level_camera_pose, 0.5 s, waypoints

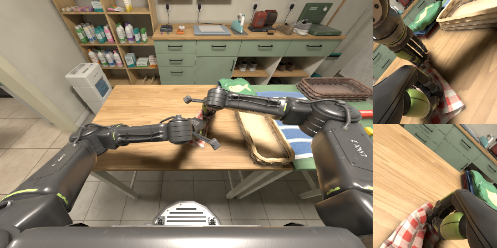R 100 463 454, 1 100 5, 11 -5 99, 0, tips 15 56 117, 24 50 123, 4 53 124, -13 50 122, -28 52 109. L 51 463 312, 4 99 9, -46 10 -88, 0, tips 15 -50 120, 23 -54 125, 4 -53 123, -13 -50 122, -28 -52 109. Base. Head 0 50. Camera 478, 0 77 64, 100 0 0
R525616363501600505511495599000t500500500i500500500m500500500r500500500l500500500 L513616328504599509454510412000t500500500i500500500m500500500r500500500l500500500 B500500500 E500500

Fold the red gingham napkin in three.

R525616365501600504511496599003t500481507i498507502m500504501r500508500l500507500 L512616327504599509454510412011t500517505i498492500m500493502r500489500l500489500
